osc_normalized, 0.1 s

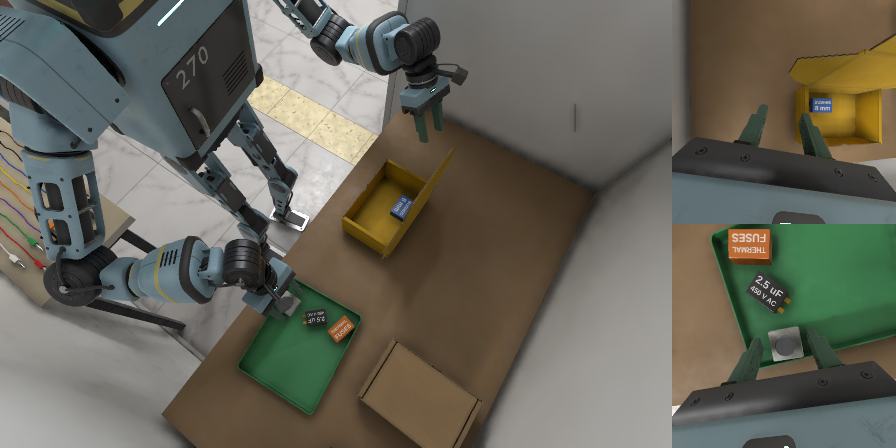R 411 -335 39, 34 -4 -94, -10 -100 1, 61. L 541 163 168, 44 -24 -87, -34 -94 9, 45. Base. Camera 608 -405 876, -21 33 -92, 89 46 -4

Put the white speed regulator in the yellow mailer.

[0.002, 0.002, -0.010, 0.000, 0.000, 0.000, -0.05, 0.000, 0.000, 0.000, 0.000, 0.000, 0.000, 0.19, 0.000, 0.000, 0.000]
